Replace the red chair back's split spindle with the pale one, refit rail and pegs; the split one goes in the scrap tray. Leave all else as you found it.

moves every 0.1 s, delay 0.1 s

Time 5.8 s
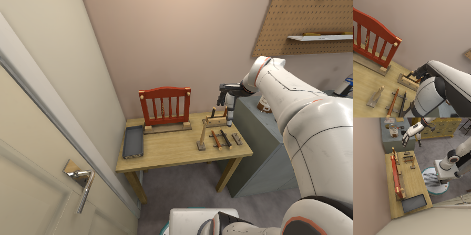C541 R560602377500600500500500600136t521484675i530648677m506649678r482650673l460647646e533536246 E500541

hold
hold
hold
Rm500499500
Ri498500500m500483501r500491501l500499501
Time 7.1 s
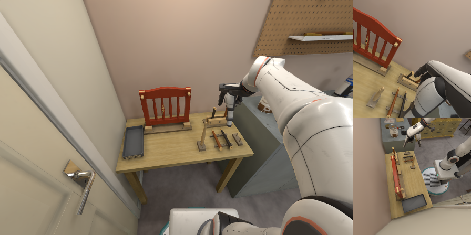C541 R561602377501600500500500600099t521484675i521648676m509562608r486556600l469555590e534535245 E500541

R495497503500494500500t500510501i500482502
R490495506500490500500t500512501i500483501
R486494509500486500500t500513500i500487500
R484492511500483500500t500512500i500487500
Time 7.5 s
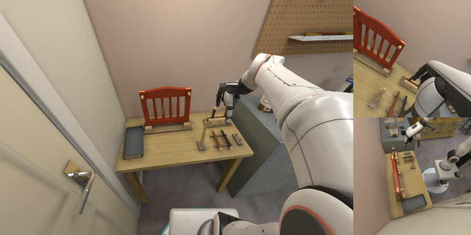C541 R557601379501600500489500599077t522496677i522629678m509562606r486557594l470555585e534535247 E500541

R483492511500482501500t500512500i500487500
R482491512500482501500t500513500i500487494
R482492512500482501500t500512500i500488486
R482491512500482501500t500510499i502488480
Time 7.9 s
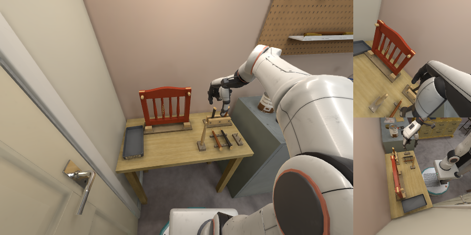C541 R550597385502600500462501593051t522513677i522610674m509562606r486557594l470555585e537534255 E500541

R482492511500482501500t500509494i501494489
R482492511500482501500t500510486i501497494
R483492511500482501500t500508484i500498498
R483491511500482501500
